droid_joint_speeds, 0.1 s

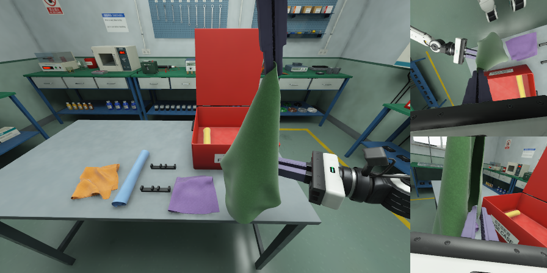R joints 89 90 -106 132 -12 14 -92, 430 -153 1031, 52 83 -21, 84 -54 0, 11. L joints 138 -11 -103 36 -31 101 -134, 422 -119 1273, -1 -30 -95, 17 94 -30, 2. Torso joints 333. Base. Head 0 36. Camera 157 0 1318, 81 0 -59, 0 -100 0

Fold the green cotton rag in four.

[0.00, 0.00, 0.00, 0.00, 0.00, 0.00, 0.00, 0.87, 0.00, 0.00, 0.00, 0.00, 0.00, 0.00, 0.00, 1.00, 0.000, 0.000, 0.000, 0.00, 0.00, 0.00]
